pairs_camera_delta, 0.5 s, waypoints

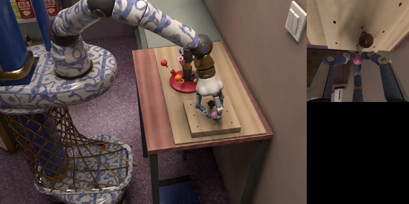R 214 41 1142, 26 87 43, 94 -12 -32, 23, tips 0 -20 146, 17 9 146, -17 10 146. Base. Camera 916, -4 -73 -69

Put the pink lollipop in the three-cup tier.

position x=-9 y=-36 z=-24 rotation rx=+1.1 ry=+1.5 rz=+1.2 grip=-15 thumb thumb_x=+0 thumb_y=+8 thumb_z=-3 index index_x=-10 index_y=-5 index_z=-5 middle middle_x=+10 middle_y=-5 middle_z=-5 | base forward=+0 left=+0 turn_left=+0.0
